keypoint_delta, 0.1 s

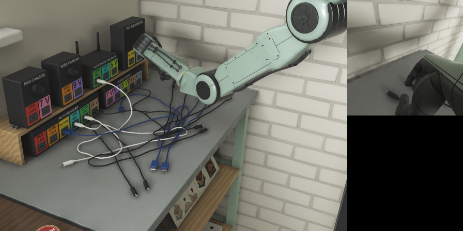R 16 659 1588, -7 85 52, 99 0 13, 11, tips 22 35 129, 23 77 131, 8 52 90, -14 49 80. Base. Camera 707, 1 46 89, 100 -2 0

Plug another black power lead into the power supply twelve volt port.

R494505498509498506518498500t500500500i500499500m500500500r500500500 B500500500
